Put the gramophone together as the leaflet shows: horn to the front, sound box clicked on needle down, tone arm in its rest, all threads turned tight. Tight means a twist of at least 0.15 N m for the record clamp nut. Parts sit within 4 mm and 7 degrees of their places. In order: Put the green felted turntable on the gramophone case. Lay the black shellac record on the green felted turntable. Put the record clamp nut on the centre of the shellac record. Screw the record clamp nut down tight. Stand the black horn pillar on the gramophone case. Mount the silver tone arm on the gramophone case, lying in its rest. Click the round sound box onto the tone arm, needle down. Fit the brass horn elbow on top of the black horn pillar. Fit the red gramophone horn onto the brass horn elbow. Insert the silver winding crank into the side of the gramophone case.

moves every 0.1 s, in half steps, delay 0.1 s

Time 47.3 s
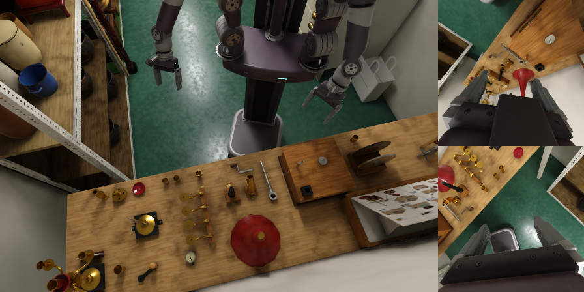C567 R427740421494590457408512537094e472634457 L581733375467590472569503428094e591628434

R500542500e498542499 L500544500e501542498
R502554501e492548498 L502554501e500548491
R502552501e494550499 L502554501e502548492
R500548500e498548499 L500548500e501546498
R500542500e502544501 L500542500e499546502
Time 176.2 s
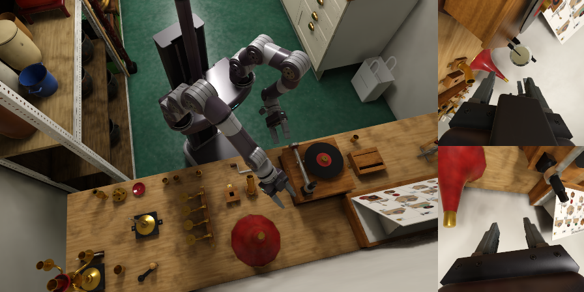C567 R544746289555564446574494567052e469672361 L554774365518520404545411490066e556695409

R418464426478514494500 L467496481514518471500
R417466428477514496500 L468496480514520471500
R417466428477514496500 L468496480512520470500
R419466429476512493500 L468498480512518470500
R422464431476512493500 L468502480514518471500
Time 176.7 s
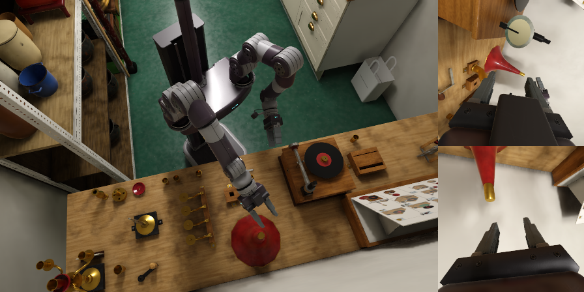C567 R524737269551549429581502559052e461670358 L545773360508529405517405473066e546688407

R429468439480510495500 L471502479514518471500
R441472450481508496500 L471504479514518471500
R454478463486506497500 L471504479514520471500
R467484472490506497500 L472506480514520471500
R483490486494504499500 L475506479512518470500
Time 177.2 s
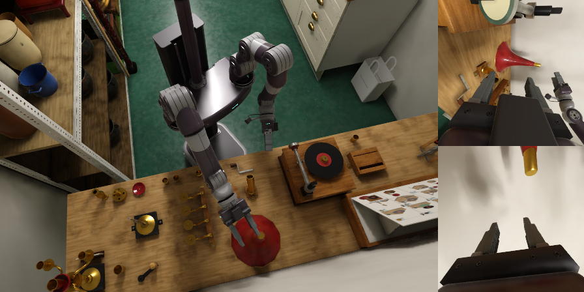C567 R508731255547535419585507552052e456671354 L537775353501540408485410460066e537682405

L475508479512518470500
R499496502 L475508479514518471500
L475510479514518471500
L476510482514518471500
L476512482514518471500
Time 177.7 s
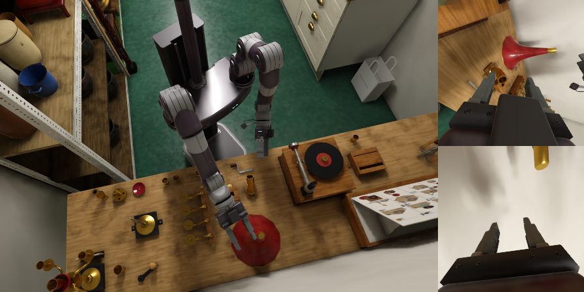C567 R507730254546533418586508551052e456671354 L531778347499551414455423455066e528679404

L478514483514518471500
L478514483514520471500
L479514484514520471500
L481514485512518470500
L480516486512518470500
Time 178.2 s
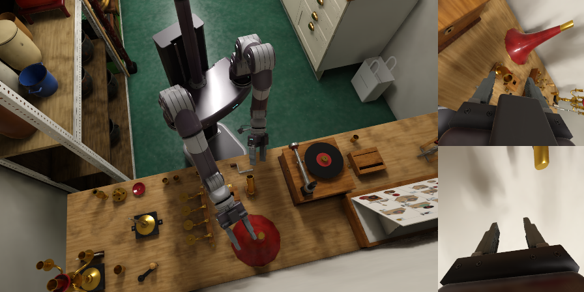C567 R507730254546533418586508551052e456671354 L526782342500562422429445456066e521679402

L480516486514518471500
L483518490514518471500
L483518493512518470500
L483518493512518470500
L482518495514518471500
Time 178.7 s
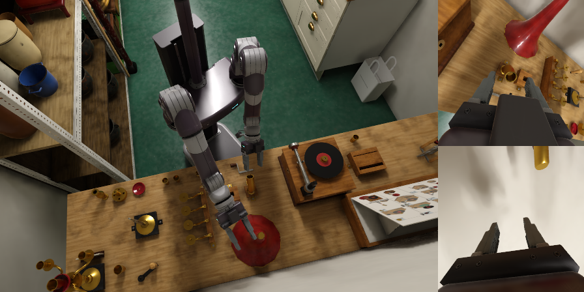C567 R507730254546533418586508551052e456671354 L521787338506571429411472465066e515680399

L484518496513518473500
L485518498513518473500
L489516499509514475500
L493512501507510483500
L496504502503506490500
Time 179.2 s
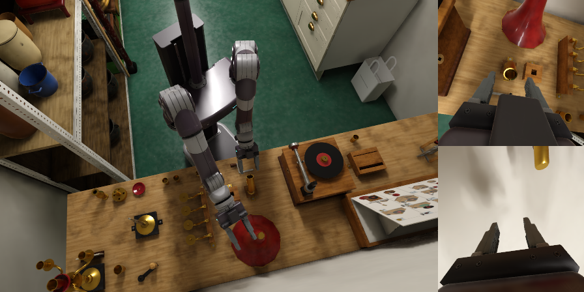C567 R507730254546533418586508551052e456671354 L517792336513576437403497477066e510683396

L498500503
hold
hold
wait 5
R503496506 L502498504
L504498505
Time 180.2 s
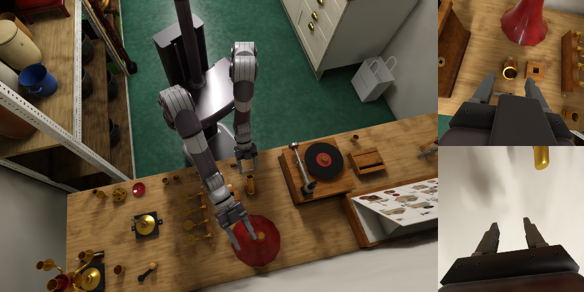C567 R507730254546533418586508551052e456671354 L517792336514576437402500478066e509683396

hold
R501498503
hold
hold
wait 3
L502516488
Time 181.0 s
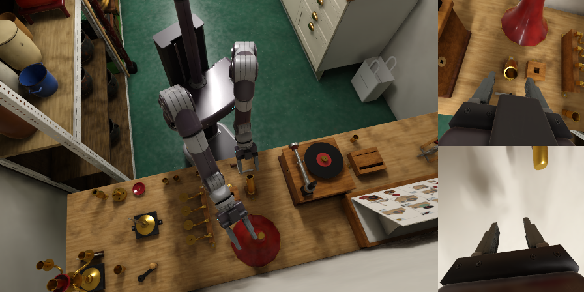C567 R507730254546533418586508551052e456671354 L517792337514576437402500478066e509683396

L505534475
L509542468
L508540470
L505532475499502502500
L503522483
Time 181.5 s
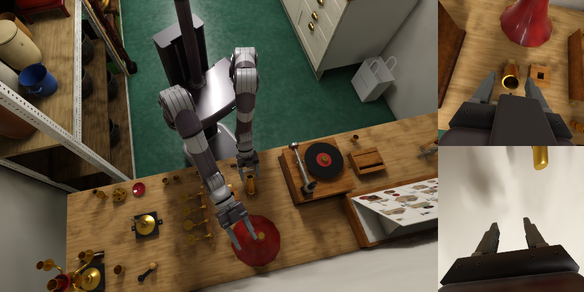C567 R507730254546533418586508551052e456671354 L519802329514577437402500479066e511692388

L502510492
hold
hold
L501498503500500500460
L501498503500500500460
L501498503500500500460
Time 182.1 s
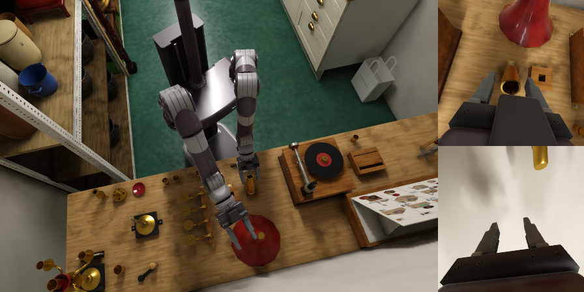C567 R507730254546533418586508551052e456671354 L519804328513577437402500479040e511694386

L501498503500500500490
L499498502500500500490
L499498502500500500490
hold
L501498503
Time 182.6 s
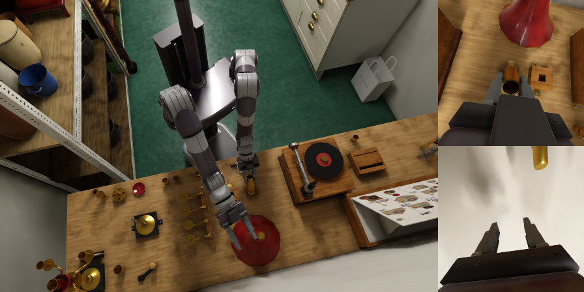C567 R507730254546533418586508551052e456671354 L519804328513577437402500479037e511694386

hold
hold
hold
L501476503
L501456503
L499442502
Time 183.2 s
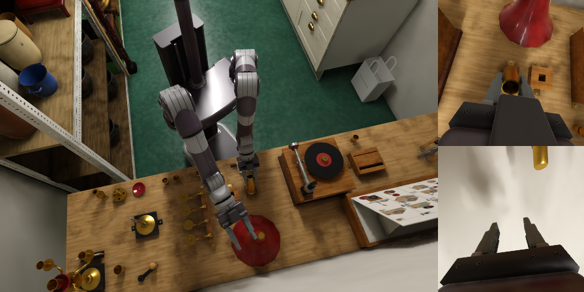C567 R507730254546533418586508551052e456671354 L519801327513577437402500479037e511690389

L501436503
L507426499498500503500
L517416494499500506500
L529410489502504508500
L539412488505506507500
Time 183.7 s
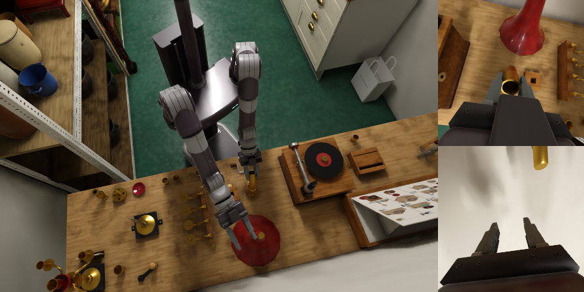C567 R507730254546533418586508551052e456671354 L521783327510577437402497480037e515677400

L540430495506504501500
L532448500507504495500e511474520
Re503496495 L522456501507504495500e509472508
L521460503506504494500e507478511
Re500504500 L528460507508504493500e507484516
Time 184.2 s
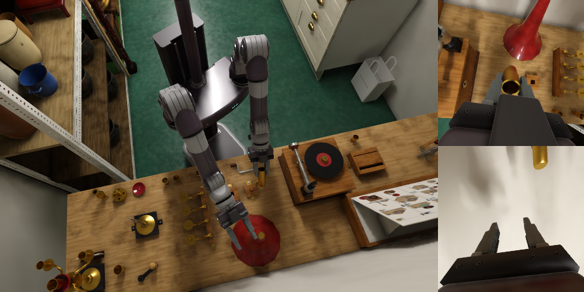C567 R507730254546533418586508551052e456670353 L530767326508582443401498484037e518669407

L543444513512506495500
L559430517513508501500
L573428514509506505500
L584434502501500507500
L591444489494496503500
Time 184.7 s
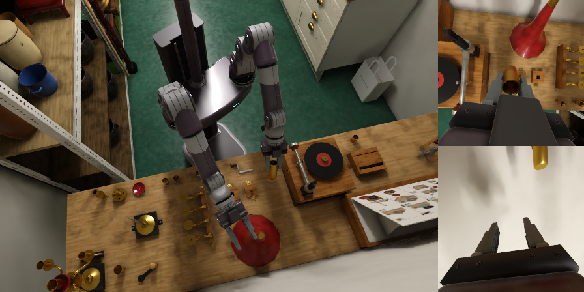C567 R507730254546533418586508551052e456671353 L544752328505587450401499489037e524665414

L595448483488492500500
L593448477486490497500
L592450476486490497500
L582456477487490495500
L570464478488492493500
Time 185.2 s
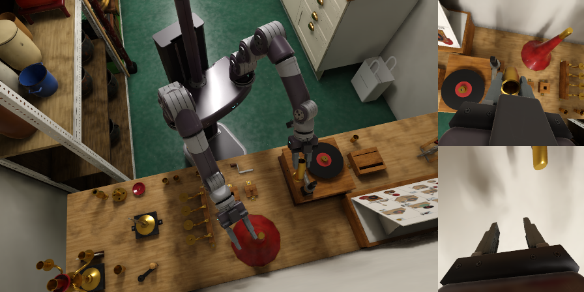C567 R507730254546533418586508551052e456671353 L568739323508581443402498483037e533667413

L554470482490494494500
L536478488491496495500
L519488495
L504494500498498499500
hold
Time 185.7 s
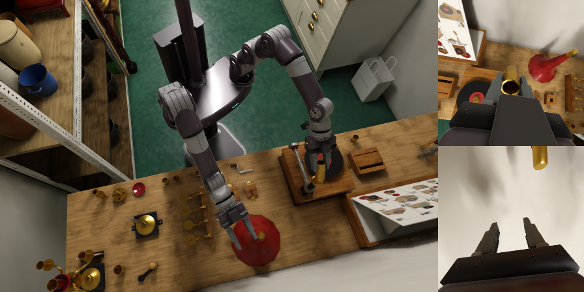C567 R507730254546533418586508551052e456671354 L579734319514577438402501479037e536669412

hold
hold
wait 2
L499512502497500501500
L499526502496498500500
L499526502
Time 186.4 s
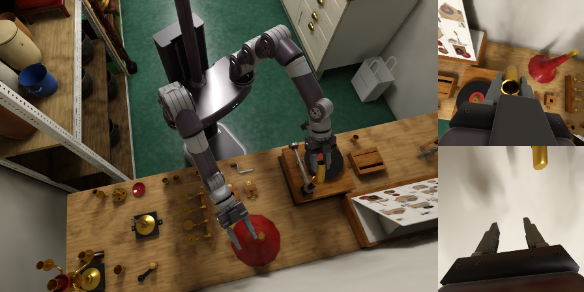C567 R507730254546533418586508551052e456671353 L579736319514577437402500478037e536670411

L499518502
L498516503
L498518503
L499518502
L499518502
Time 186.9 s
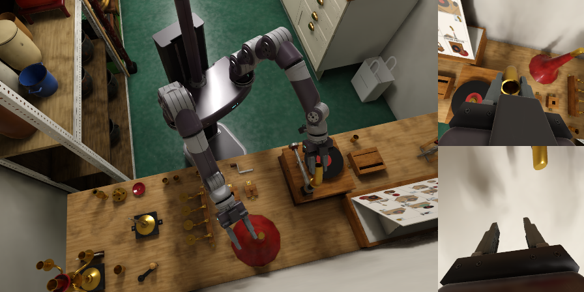C567 R507730254546533418586508551052e456671353 L579742319515576437403500478037e537671410

L499516502
L501516503
L501510503
hold
hold
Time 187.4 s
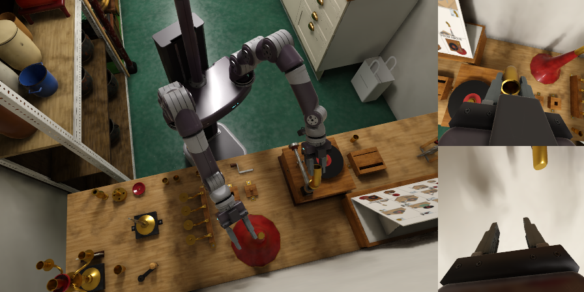C567 R507730254546533418586508551052e456671353 L579745319515576436403500478037e537672409

hold
L499502502502500501521
hold
hold
hold
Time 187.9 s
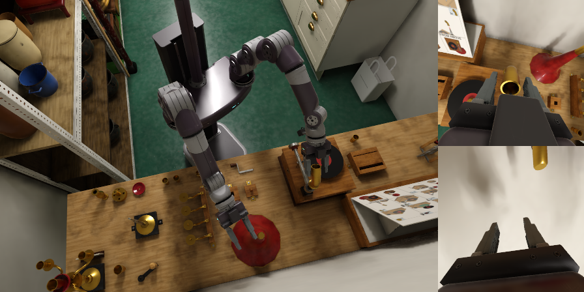C567 R507730254546533418586508551052e456671353 L579746319514576437403500478058e538672409

L498486512
L494468527
R501508507499498497503 L496458551500496500500
R505526516496496495500 L503462575502492504500
R508548523492492491507 L514480593503486506500
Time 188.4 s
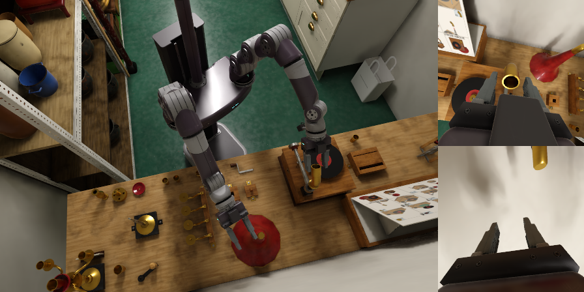C567 R507732255547532418585507552055e456672353 L578740326515576437403500476058e534666417

R513568530486490488500 L525506602507478508500
R514580536486488485506 L532524606508474509500
R515586538486486485500 L536532608508472509500
R513586537486486485504 L536530608507472511500
R512586539484486484500 L534530611507474511500
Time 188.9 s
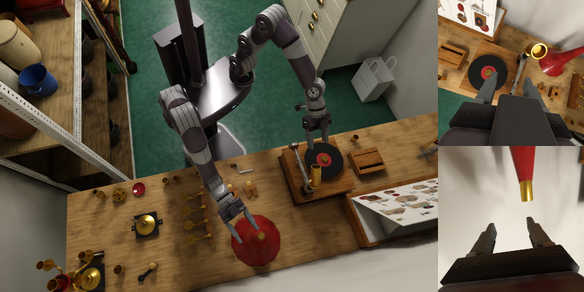C567 R511751263558517421580504560069e461685342 L585743353521580445410494456058e532661430

R512578536486488485504 L534530611508474509500
R509568533487490486500 L534532611510472510500
R509554526490492490500 L535532609510472510500
R505540519492492493500 L533530608508472509500
R502524513496496495500 L532530610508472509500
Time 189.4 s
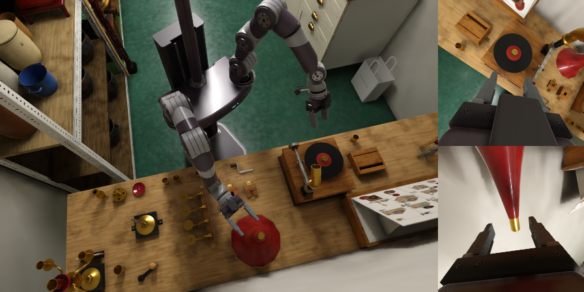C567 R514770271567501425575502567073e466705333 L594751381525586455424489436058e533660438

R501508507498498496500 L532530610508472509500
L534530611508472509500
R499498502 L532532610507472511500
L529530604508474509500
L526526593508478509500
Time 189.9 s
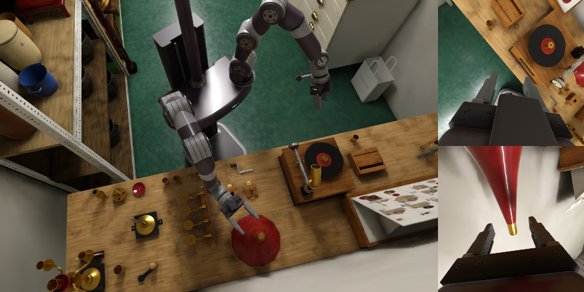C567 R514772272568499427573502568073e466707332 L602759409527590467443487419058e537661444

L521520576508482507500
L515516559504484505500
L511510538503490502500
L504504518
hold
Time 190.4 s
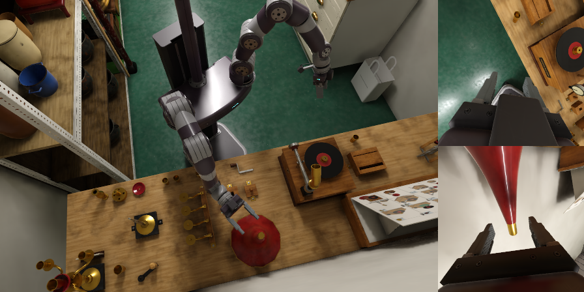C567 R514772272568499426574502568073e466707332 L606763424526593473454487412058e541662446

hold
hold
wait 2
R497498501 L497498501
R497498498
hold
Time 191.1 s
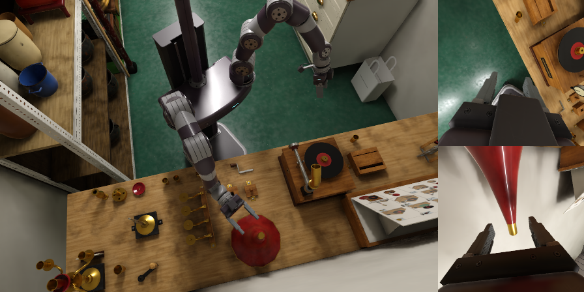C567 R514772272568499426574502568073e466707332 L606763424526593474455488412058e541662446

hold
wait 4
R511498488
R522498473
R529500466
R531500465501502498500 L497500501
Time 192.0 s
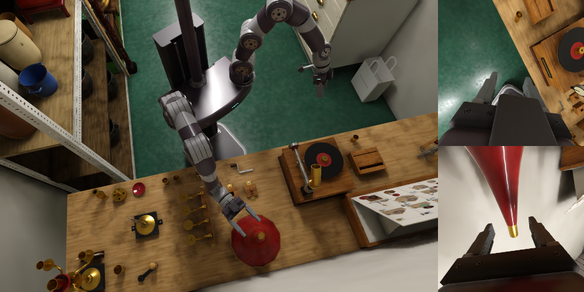C567 R517772268568499426574502568073e467708331 L606763424526593474455488412058e541662446

R530498467
R527498469
R520498477500500500500
R516500484
hold
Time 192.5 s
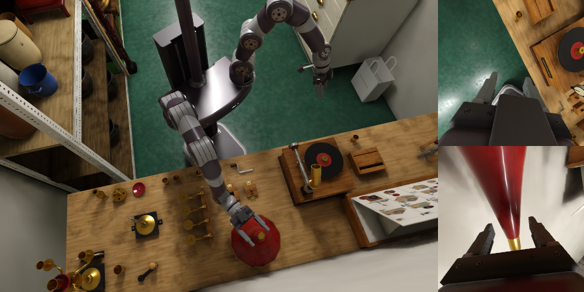C567 R524772260567498426574501567073e471712330 L606763424526593474455488412058e541662446

R501498498
hold
R497498501500500500460
R497500501500500500460
R499500502500500500460
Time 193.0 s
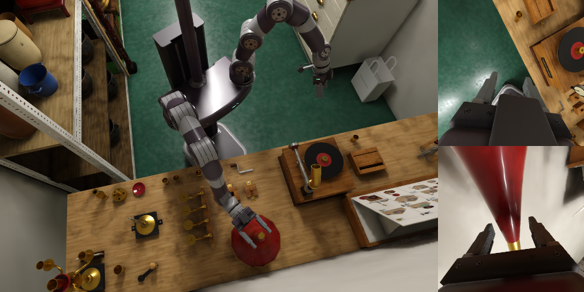C567 R525772259567498426574501567059e471712330 L606763424526593474455488412058e541662446

R499498502500500500460
R499498502500500500490
R497498501500500500490
R497498501500500500490
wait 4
R499476502
R498452503501500498500
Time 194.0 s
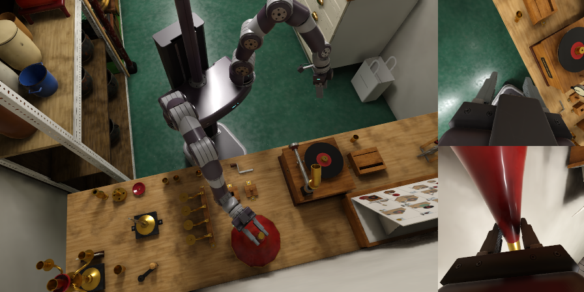C567 R525772259567499426574501567040e470711331 L606763424526593474455488412058e541662446

R495430513503500495500
R491428527509498492500
R489438549519498488500
R483454566527498481500
R482464577529496477500
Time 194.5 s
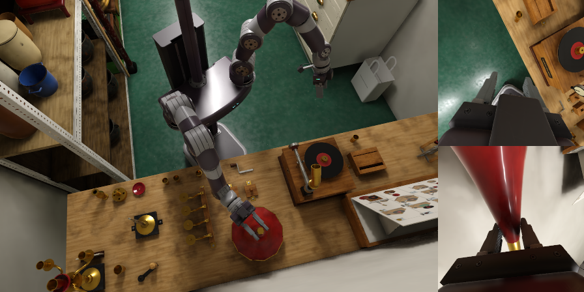C567 R523757266568502426573488567040e467693339 L606763424526593474455488412058e541662446

R483466578530496476500
R487464575528496475500
R490464575528496475500
R493464574528494475500
R495464573527494472500
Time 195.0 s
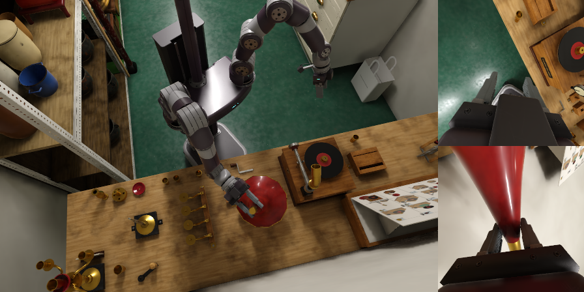C567 R519748286571507430565455562040e463680351 L606763424526593474455488412058e541662446

R497462570527494472500
R501464567527494472500
R505464565527492472500
R508464562526492471500
R512464560526490471500
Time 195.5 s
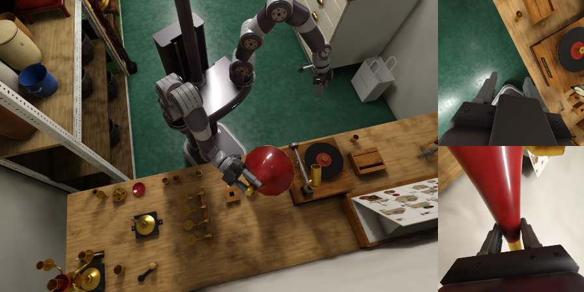C567 R519739304577506436547427549040e460671363 L606763424526593474455488412058e541662446

R513466558526490471500
R517466556525488473500
R521466553525488473500
R524466548527488472500
R525468544527486472500
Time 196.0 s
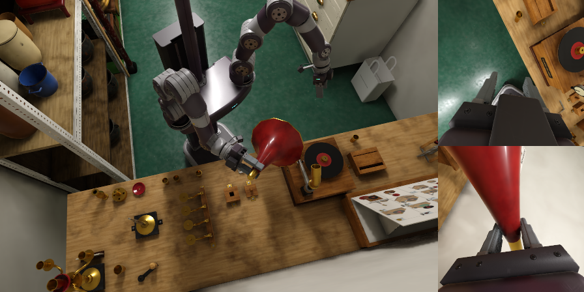C567 R524731319583501445522408533039e458667371 L606763424526593474455488412058e541662446

R529470542525486473500
R531472538526486474500
R533474535525484475500
R534474533527484476500
R538476531527484476500
